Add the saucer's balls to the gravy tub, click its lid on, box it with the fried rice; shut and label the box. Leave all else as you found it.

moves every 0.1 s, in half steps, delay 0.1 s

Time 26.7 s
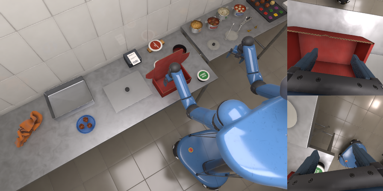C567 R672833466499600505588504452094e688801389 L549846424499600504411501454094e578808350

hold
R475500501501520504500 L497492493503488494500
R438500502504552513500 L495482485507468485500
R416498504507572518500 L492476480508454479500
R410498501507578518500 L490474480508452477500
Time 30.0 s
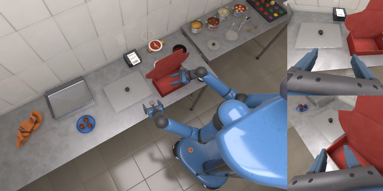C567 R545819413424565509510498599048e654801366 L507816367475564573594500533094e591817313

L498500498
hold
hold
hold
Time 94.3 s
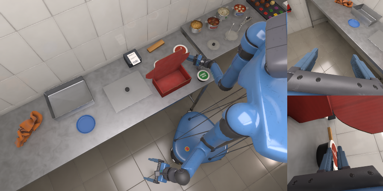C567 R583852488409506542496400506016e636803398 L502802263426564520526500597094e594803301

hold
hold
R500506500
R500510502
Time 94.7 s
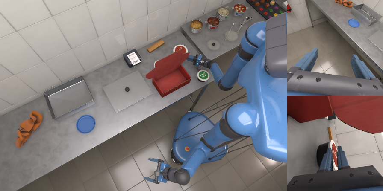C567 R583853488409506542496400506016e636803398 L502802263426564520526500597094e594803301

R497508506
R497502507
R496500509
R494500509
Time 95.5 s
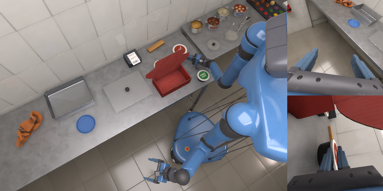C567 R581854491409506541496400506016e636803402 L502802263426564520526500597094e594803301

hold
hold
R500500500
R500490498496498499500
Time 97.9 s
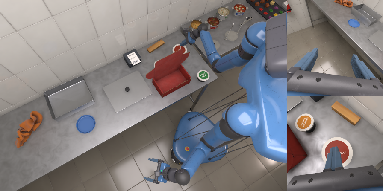C567 R574840507444583500500500600000e628799431 L502802263426564520526500597094e594803301

hold
hold
hold
R494526499501500496500
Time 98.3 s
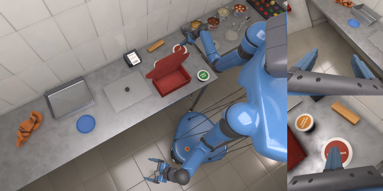C567 R574840507444583500500500600000e628799431 L502802264426564520526500597094e594803301

R488552498500500492500
R484558499500500490500
R488552500502500490500
R494536501
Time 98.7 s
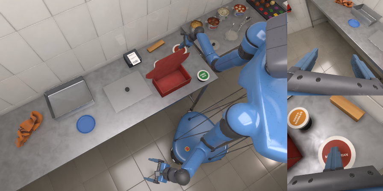C567 R571852507450586500500500600000e626798431 L502802263426564520526500597094e594803301

R498520500
R500514500
R500516498
R500522498
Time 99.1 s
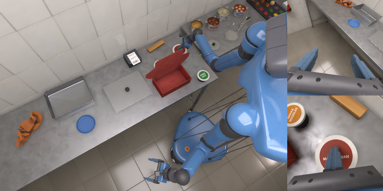C567 R571854507449586501500499600000e626798432 L502802263426564520526500597094e594803301

R500528498
hold
hold
R500528498
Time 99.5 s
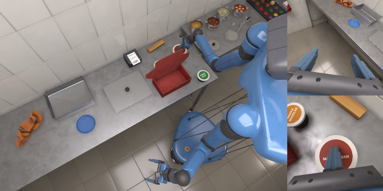C567 R571854507449586501500498600000e626798432 L502802263426564520526499597094e594803301

hold
R500530498
R500534498
R500540498
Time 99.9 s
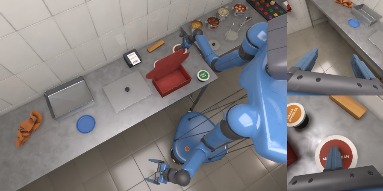C567 R571854507449586501500498600000e626798432 L502802262426564520526499597094e594803301

R500542498
hold
hold
hold
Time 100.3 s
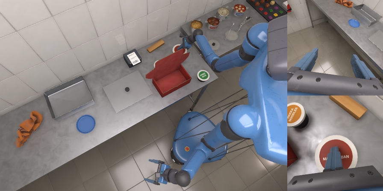C567 R571855507448586502500498600000e626798432 L502802262426564520526499597094e594803301

R500532498
R500522498
R503516496
R507512493
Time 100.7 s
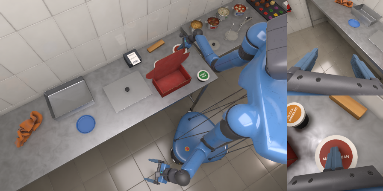C567 R571854507449586501500499600000e626798431 L502802263426564520526500597094e594803301

R515510485
R525510476
R534510470
R539510465
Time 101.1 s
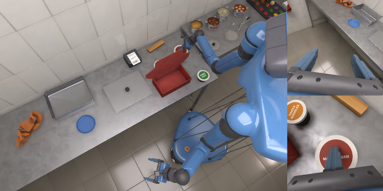C567 R575854504449586501500499600000e629800427 L502802263426564520526500597094e594803301

R540510463
R540510463
R540510463
R540510463
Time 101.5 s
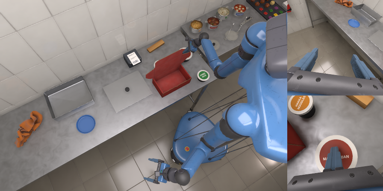C567 R583854496449586501500499600000e632802418 L502802263426564520526500597094e594803301

R540510463
R542510463
R542510463
R540510463
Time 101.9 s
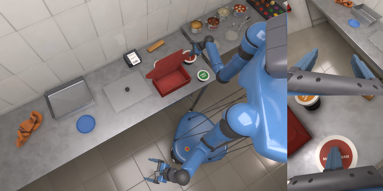C567 R592854489449586501500499600000e635803410 L502802263426564520526500597094e594803301

R540510463
R540510463
R540510463
R537510466
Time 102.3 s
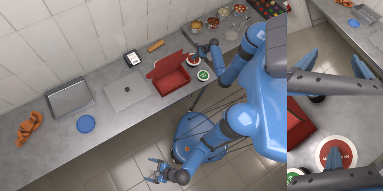C567 R600854482449586501500499600000e636803402 L502802263426564520526500597094e594803301

R523510478
hold
hold
hold
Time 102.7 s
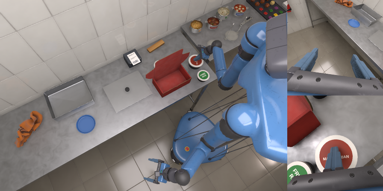C567 R603854480449586501500499600000e636803399 L502802263426564520526500597094e594803301

hold
R503484496
R501458494498498500534
R490446488497494504500
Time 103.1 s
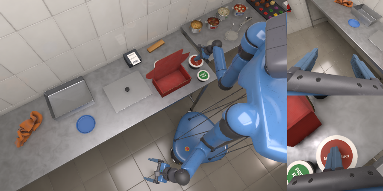C567 R603850479450586500499499600000e636803399 L502802264426564520526500597094e594803301

R480458476497488507540
R472482464496480511540
R467502457495478513540
R479506472496486509540
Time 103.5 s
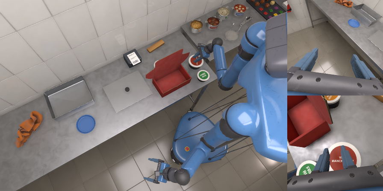C567 R597845472444582491487502599048e636803398 L502802263426564520526500597094e594803301

R493502493499494504540
R500500502500498500532
R500500500500500500500
R500500500
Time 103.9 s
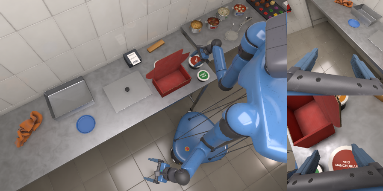C567 R596846471443581489484502599094e636803398 L502802264426564520526500597094e594803301

B500500498
B499502491
B497503479
B494505465
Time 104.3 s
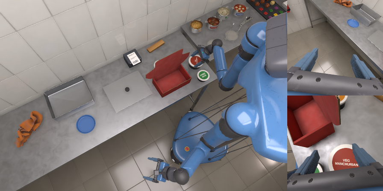C567 R600846471443581491487502599094e638803397 L499802267427564522529500596094e593803302

B492507452
B491509443
B490509435
B489510429
